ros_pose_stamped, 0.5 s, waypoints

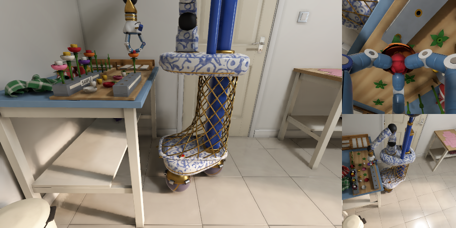R 363 158 967, 1 0 -100, 99 17 1, 20, tips 0 -19 132, 16 8 132, -15 8 132. Base. Camera 167 1120 1015, -1 -92 -39, -100 1 1
pose: {position: {x: 0.3630, y: 0.1581, z: 0.9675}, orientation: {x: 0.645, y: 0.764, z: 0.004, w: 0.004}}
gripper: {position: 0.0200}
thumb: {thumb_x: 0.0000, thumb_y: -0.0192, thumb_z: 0.1323}
index: {index_x: 0.0156, index_y: 0.0083, index_z: 0.1322}
middle: {middle_x: -0.0152, middle_y: 0.0080, middle_z: 0.1322}
base: {forward: 0.0000, left: 0.0000, turn_left: 0.000}

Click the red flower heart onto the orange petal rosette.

pose: {position: {x: 0.3629, y: 0.1573, z: 0.9618}, orientation: {x: 0.645, y: 0.764, z: 0.005, w: 0.004}}
gripper: {position: 0.0054}
thumb: {thumb_x: 0.0000, thumb_y: -0.0082, thumb_z: 0.1258}
index: {index_x: 0.0021, index_y: -0.0017, index_z: 0.1211}
middle: {middle_x: -0.0002, middle_y: 0.0014, middle_z: 0.1212}
